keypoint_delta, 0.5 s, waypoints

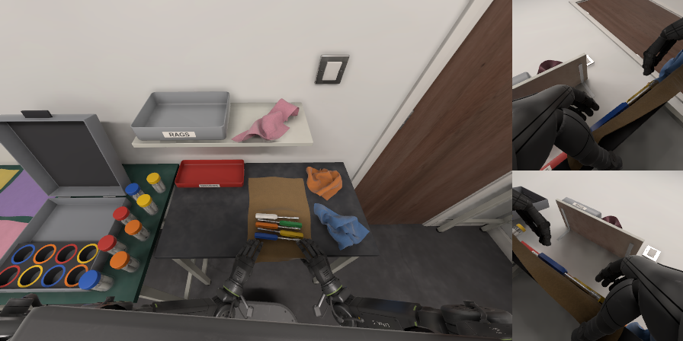R 161 704 198, -43 50 75, -24 -87 43, 69, tips 13 -3 105, 18 79 106, 3 79 105, -11 79 102, -23 79 90. L 3 705 195, 42 50 75, -25 86 -44, 68, tips 13 0 105, 17 -81 105, 3 -80 105, -11 -79 102, -24 -81 90. Base. Camera 708, 0 78 63, 100 0 0

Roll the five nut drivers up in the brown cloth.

R501495488496486507504513493t500508500i500492500m500490500r500492500l500493502 L498495488504484508495515492t500486500i500511501m500507500r500509500l501508502 B500500500
